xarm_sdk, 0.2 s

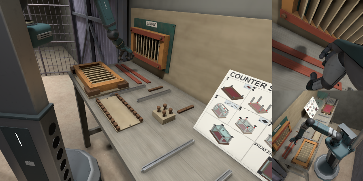R 478 -412 100, 17 13 -98, 44 -89 -4, 29, tips 16 16 107, 16 77 107, 6 44 75. Base. Camera -636 -565 482, 87 5 -49, 8 -100 3
arm.set_servo_cartesian([478.0, -412.2, 100.1, -177.5, -12.1, 25.9])
arm.set_gripper_position(259)
arm.move_thumb(15.8, 16.2, 106.9)
arm.move_index(16.2, 77.5, 107.4)
arm.move_middle(6.1, 43.6, 74.6)
base.move(0.0, 0.0, 0.0)

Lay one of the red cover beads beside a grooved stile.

arm.set_servo_cartesian([503.0, -412.5, 95.9, -180.3, -9.3, 32.6])
arm.set_gripper_position(260)
arm.move_thumb(15.9, 15.9, 106.3)
arm.move_index(15.8, 77.8, 107.3)
arm.move_middle(6.1, 43.8, 74.7)
base.move(-0.1, 0.0, 0.0)
